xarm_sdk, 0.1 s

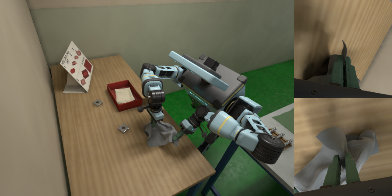R 540 -1 927, 0 -1 -100, -12 -99 1, 11. L 486 141 914, 69 -12 -72, 72 -1 69, 3. Base. Camera 993 531 1688, -46 -62 -63, -83 55 6
right.set_servo_cartesian([540.1, -0.7, 927.4, 179.7, -0.2, -6.7])
right.set_gripper_position(84)
left.set_servo_cartesian([486.1, 140.7, 914.0, 135.9, 4.6, 85.0])
left.set_gripper_position(20)
base.move(0.0, 0.0, 0.0)

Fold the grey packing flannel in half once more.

right.set_servo_cartesian([541.1, 13.3, 912.4, 179.8, -0.3, -6.7])
right.set_gripper_position(45)
left.set_servo_cartesian([488.3, 161.4, 901.1, 136.6, 2.2, 84.0])
left.set_gripper_position(0)
base.move(-0.1, -0.1, 0.0)
